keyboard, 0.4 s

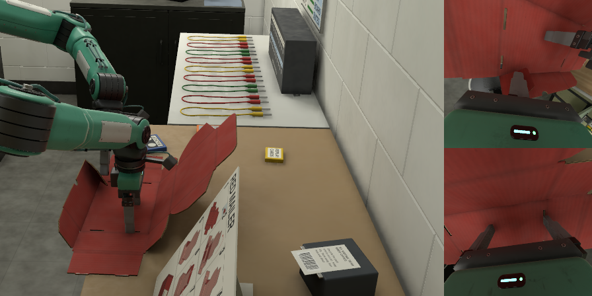R -178 758 1195, 1 100 0, 2 0 -100, 110. L -268 725 1337, -1 91 -42, -1 -42 -91, 0. Base. Camera 773, 2 44 90, 100 -4 0

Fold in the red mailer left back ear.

L> d52 r2 w68 k8
